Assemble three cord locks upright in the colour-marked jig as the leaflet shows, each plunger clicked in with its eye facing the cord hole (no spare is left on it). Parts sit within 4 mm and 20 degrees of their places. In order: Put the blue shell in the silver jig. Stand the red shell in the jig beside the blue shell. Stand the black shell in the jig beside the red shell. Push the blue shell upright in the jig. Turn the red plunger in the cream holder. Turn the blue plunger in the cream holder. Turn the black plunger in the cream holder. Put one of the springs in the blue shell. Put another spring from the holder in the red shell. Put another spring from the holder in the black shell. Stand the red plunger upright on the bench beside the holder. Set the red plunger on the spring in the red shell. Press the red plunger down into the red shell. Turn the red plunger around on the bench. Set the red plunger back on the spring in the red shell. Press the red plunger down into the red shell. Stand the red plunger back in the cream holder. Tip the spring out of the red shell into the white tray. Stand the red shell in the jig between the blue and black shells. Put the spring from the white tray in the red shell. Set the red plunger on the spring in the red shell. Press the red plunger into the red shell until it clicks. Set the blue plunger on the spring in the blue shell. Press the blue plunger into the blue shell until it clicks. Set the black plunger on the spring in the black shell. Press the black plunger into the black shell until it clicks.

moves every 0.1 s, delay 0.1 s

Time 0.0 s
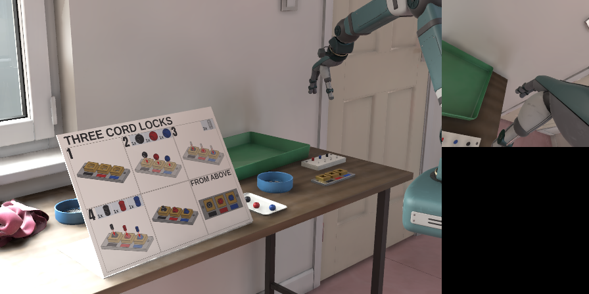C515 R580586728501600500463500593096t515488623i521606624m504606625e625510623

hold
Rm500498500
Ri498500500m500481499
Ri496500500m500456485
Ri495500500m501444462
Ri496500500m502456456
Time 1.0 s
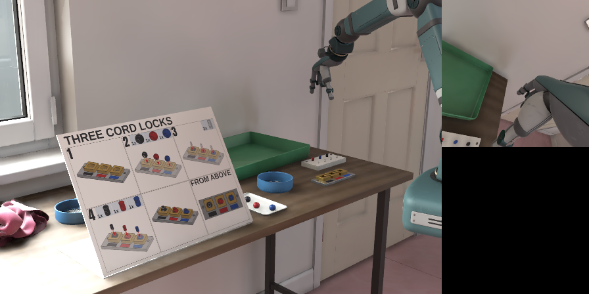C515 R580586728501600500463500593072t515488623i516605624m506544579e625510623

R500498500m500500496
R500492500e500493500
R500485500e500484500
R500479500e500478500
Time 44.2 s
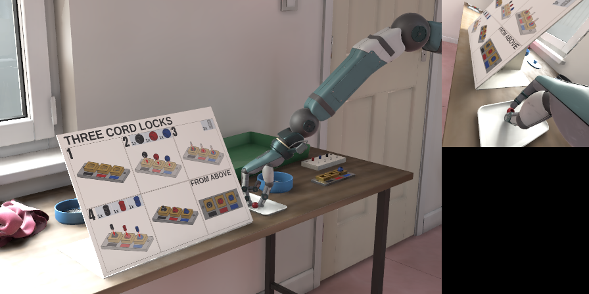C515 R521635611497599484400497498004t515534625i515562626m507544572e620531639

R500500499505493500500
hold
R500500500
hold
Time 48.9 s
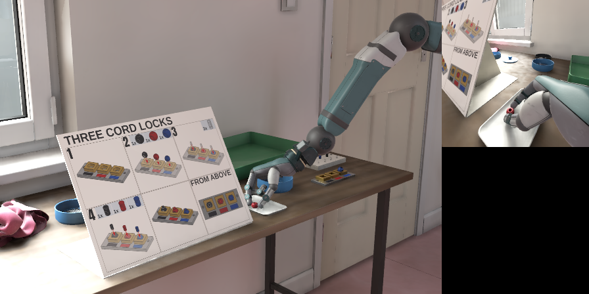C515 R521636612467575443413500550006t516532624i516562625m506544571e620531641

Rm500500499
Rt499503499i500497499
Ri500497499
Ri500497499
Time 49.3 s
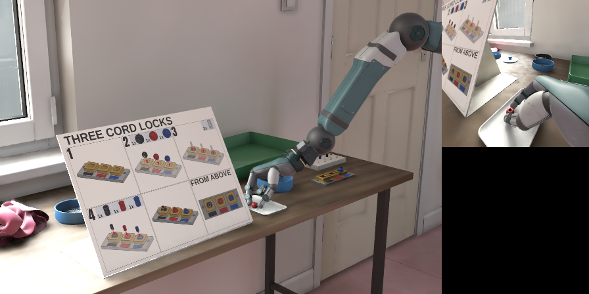C515 R521636612467575443413500550005t515532624i516561625m506544570e620531641

Rt500503499
Rm500500499
hold
hold
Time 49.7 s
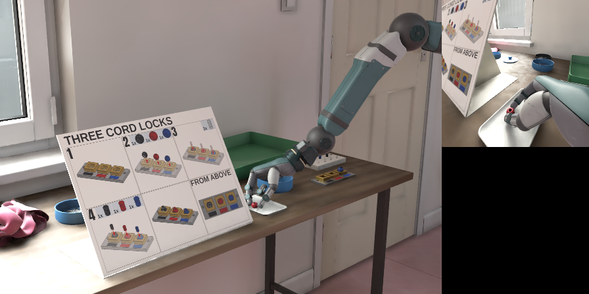C515 R521636612467575443413500550005t515532624i515561625m506544570e620531641

R502490502502499500500t500502500
R505479505505497501500
R514471513512492503500i500498500m500500501
R522469520520487504500
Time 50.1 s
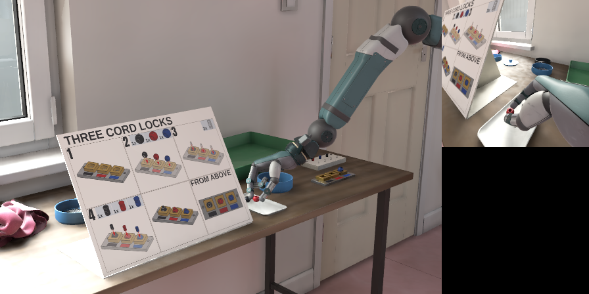C515 R523630614468578446412496546005t515532625i515561625m506544570e621526642

R528470524524485504500
R530473525525484504500m500500501
R532478527526484504500
R533483528527484504500
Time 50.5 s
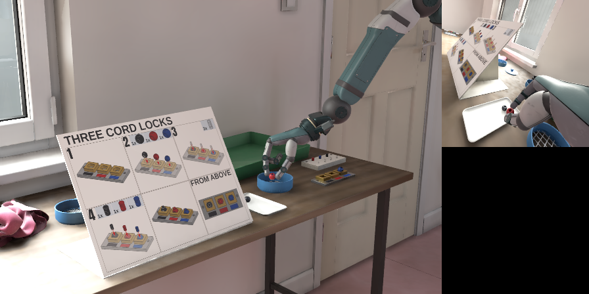C515 R537618627472592472405476518005t515532625i515561626m506544571e630506647

R535489529527484504500
R536494530527484504500
R537498531527485503500
R537501533527485502500
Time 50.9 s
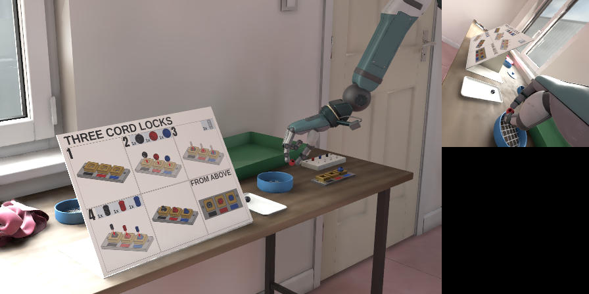C515 R550614639469595499406469488005t515532625i515561626m506544571e636498651

R537504532527485502500
R537508532527486502500
R537512532528486501500
R535517532528486501500
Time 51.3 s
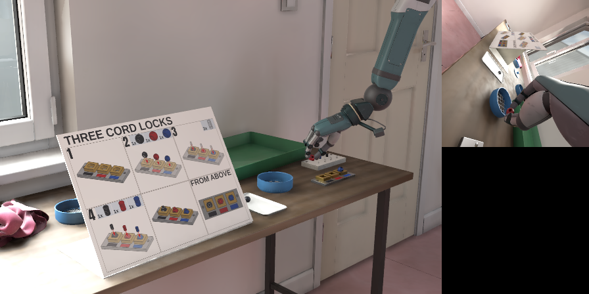C515 R567617655461586532414478454005t515532625i515561626m506544571e640493656

R532520529526487500500
R529521526523489500500
R524521522519491500500
R519519518515493499500
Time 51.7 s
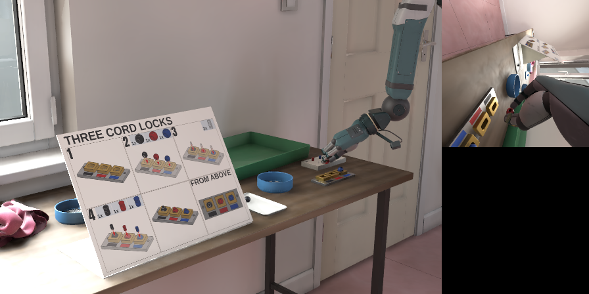C515 R579625667453571552423497436005t515532625i515561626m506544571e635498660

R511516512509496499500
R505514506504499500500
R502509502
hold
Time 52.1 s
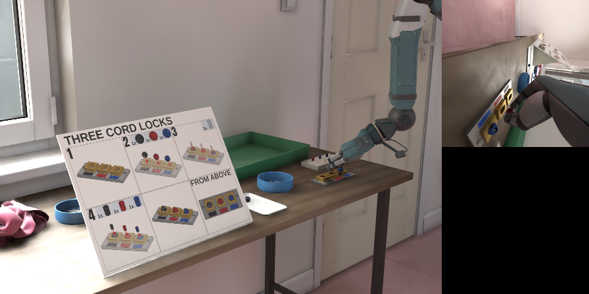C515 R582631670451567556426503433005t515532625i515561626m506544571e631504661

hold
hold
R500504500
R500507500
R500505500
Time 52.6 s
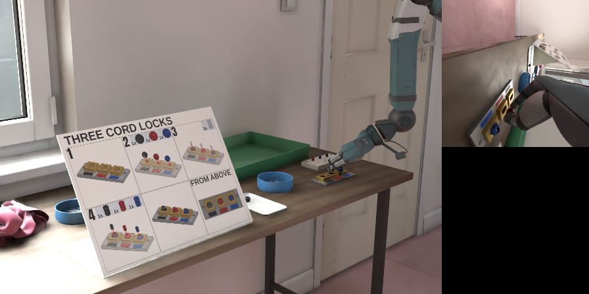C515 R582632670452567556426503433005t515532625i515561626m506544571e630505661

hold
R500500500
hold
hold
R500501500
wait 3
